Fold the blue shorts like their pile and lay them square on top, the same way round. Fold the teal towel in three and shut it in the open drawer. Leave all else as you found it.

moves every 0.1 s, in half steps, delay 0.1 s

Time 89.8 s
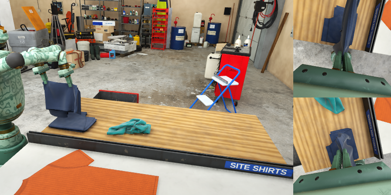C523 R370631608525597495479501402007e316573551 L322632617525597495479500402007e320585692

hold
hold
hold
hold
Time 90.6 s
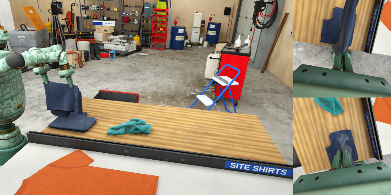C523 R371631607526597496478502402007e317573549 L324632617525597496478502402007e322584691

R528508555524498495500 L526506553524498495500
R528506559528498495500 L528508555526498495500
R528506561528498495500 L528508557526496495500e492488508
R530506561526498493500 L528506557528496495500e494490508
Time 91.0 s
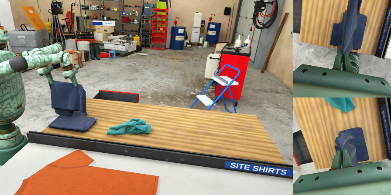C523 R376633617528596509480515403007e319579553 L328633626528596509480515403007e320581693

R530506561528498493500 L528504557528498495500
R530506561528498493500 L528504557528498495500
R530504559528498495500 L528504555528498495500
R528504559528498495500 L528504555526496495500
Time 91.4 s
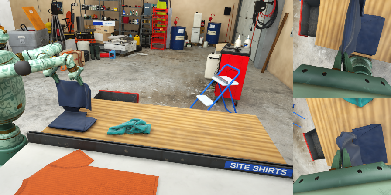C523 R382634630530591528482534408006e320586558 L334635638531591528482534408007e318579695

R528504559528498493500 L528504555526496495500
R526504555524498493500 L523504551524498495500e496496504
R523502551522498495500 L521504545524498495500e500502502
R519502541518498495500 L517502536520498495500
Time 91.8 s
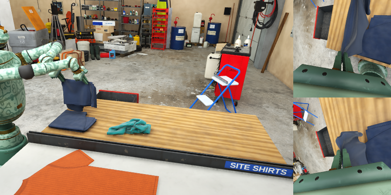C523 R389636643533582547485553417006e320594566 L341637651533582546485553416007e317577697

R515500530514500496500 L513500526514500498500
R506500516508500498500 L504498514
hold
hold
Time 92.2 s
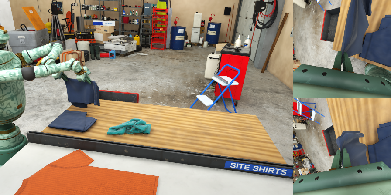C523 R392636650534577555487561422006e317598574 L344637657534577554487561422006e317578697

hold
L500498498502500500500
hold
L498498500
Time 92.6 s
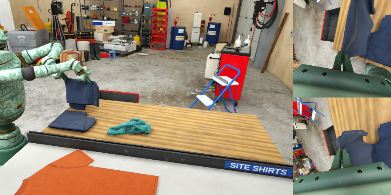C523 R392636650534576555487562422006e317598574 L344637657534577554487561422006e317577697

hold
hold
hold
hold
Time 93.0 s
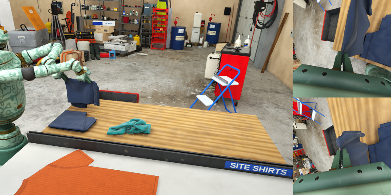C523 R392636650534576555487562422006e317598574 L344637657534577555487561422006e317577697

hold
hold
hold
hold
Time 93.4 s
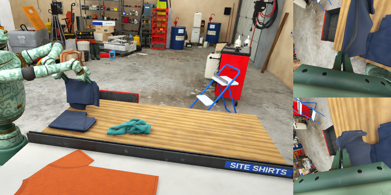C523 R392636650534576555487562422006e317598574 L344637657534577555487561422006e317577697

hold
hold
hold
hold
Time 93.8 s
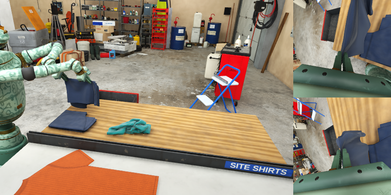C523 R392636650534576555487562422006e317598574 L344637657534577555487561422006e317577697

hold
hold
hold
hold
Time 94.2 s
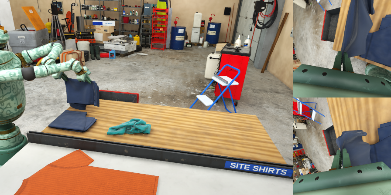C523 R392636650534576555487562422006e317598574 L344637657534577555487561422006e317577697

hold
hold
hold
hold
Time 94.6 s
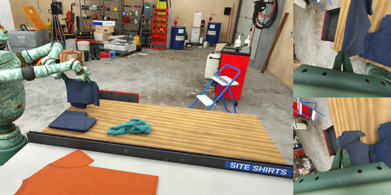C523 R392636650534576555487562422006e317598574 L344637657534577555487561422006e317577697

hold
hold
hold
hold
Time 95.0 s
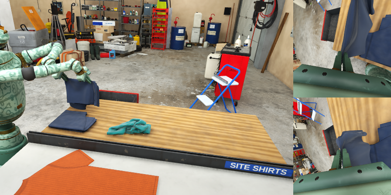C523 R392636650534576555487562422006e317598574 L344637657534577555487561422006e317577697

hold
hold
hold
hold
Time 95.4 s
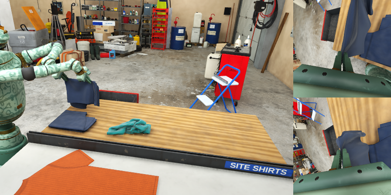C523 R392636650534576555487562422006e317598574 L344637657534577555487561422006e317577697

hold
hold
hold
hold
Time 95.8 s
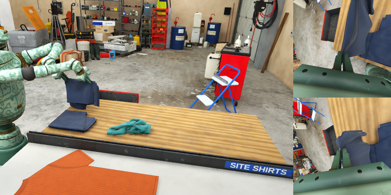C523 R392636650534576555487562422006e317598574 L344637657534577555487561422006e317577697

hold
hold
hold
hold
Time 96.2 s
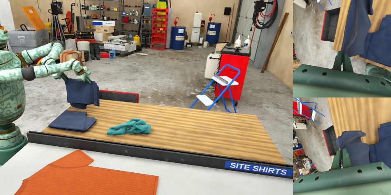C523 R392636650534576555487562422006e317598574 L344637657534577555487561422006e317577697

hold
hold
hold
hold
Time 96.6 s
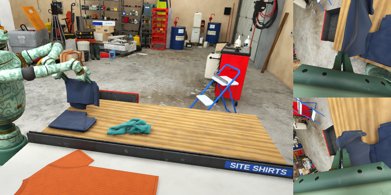C523 R392636650534576555487562422006e317598574 L344637657534577555487561422006e317577697

R500508500502500500500 L498508500502500498500
R498518500 L498520500
R498530498504500498500 L498532498504498500500
R500536500504500498500 L500538498504498500500
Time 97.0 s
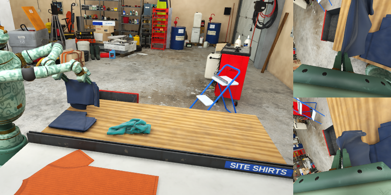C523 R392638650534576555487562423006e318600574 L344639657534576555487562423006e318579697

R498542500504500500500 L498540498506500500500
R498540500504500500500 L498540498
R498542496506498498500 L498540494504500498500e516530486
R496542490506498498500 L496544490506500498500e517534477
